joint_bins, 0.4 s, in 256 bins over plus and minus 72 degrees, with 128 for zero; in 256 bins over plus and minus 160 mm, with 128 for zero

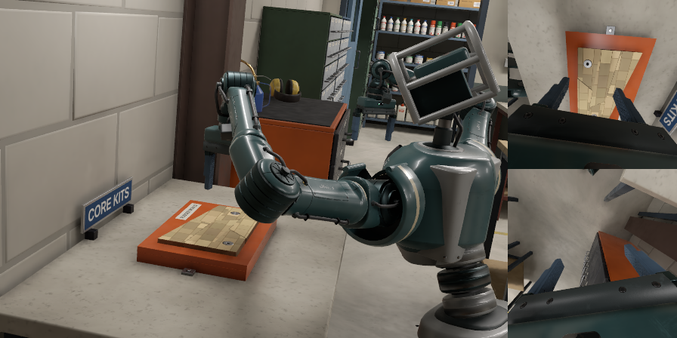R joints 148 60 -128 93 -63 104 -125, 416 -376 183, 0 0 -100, 47 88 0, 110. L joints 167 80 -133 117 116 -114 -32, 303 381 161, 0 0 -100, 94 35 0, 80. Torso joints 258. Base. Camera -512 1267 509, 63 -74 -24, -74 -66 10

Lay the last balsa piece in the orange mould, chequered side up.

128 128 128 128 128 128 128 255 129 128 127 128 128 128 128 186 128 128 128 128
